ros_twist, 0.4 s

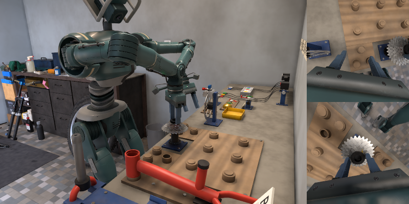R 386 -17 122, -1 1 -100, -78 63 1, 47. L 392 160 122, 43 -18 -88, -38 -92 0, 69. Base. Camera 777 -834 469, -50 82 -28, 86 51 -3

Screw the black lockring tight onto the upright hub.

right_twist: {linear: {x: 0.000, y: 0.000, z: 0.001}, angular: {x: 0.00, y: 0.00, z: 0.52}}
right_gripper: {position: 0.047}
left_twist: {linear: {x: 0.000, y: 0.000, z: 0.000}, angular: {x: 0.00, y: 0.00, z: 0.00}}
left_gripper: {position: 0.069}
cmd_vel: {linear: {x: 0.000, y: 0.000}, angular: {z: 0.000}}
